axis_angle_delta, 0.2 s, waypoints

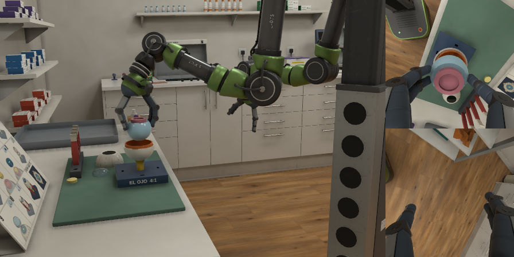R 538 -221 59, 42 0 -91, 91 0 42, 126, tips 0 -75 146, 12 74 147, -12 74 147. L 396 471 187, -1 0 -100, 21 98 0, 64, tips 0 41 145, 12 -41 147, -12 -40 146. Base. Camera -559 1181 448, 69 -68 -23, -71 -71 -2

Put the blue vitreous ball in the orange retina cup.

right position: 0.0 0.0 0.0; rotation: 0.06 0.59 -0.80 0.2; index: 0.0 0.0 0.0; middle: 0.0 0.0 0.0
left position: 0.1 0.3 -0.2; rotation: -0.17 -0.96 0.23 0.4; gripper: 5.0; thumb: 0.0 -1.8 -0.3; index: 0.0 1.5 -0.2; middle: 0.0 1.5 -0.2
base: 0.0 0.0 0.0
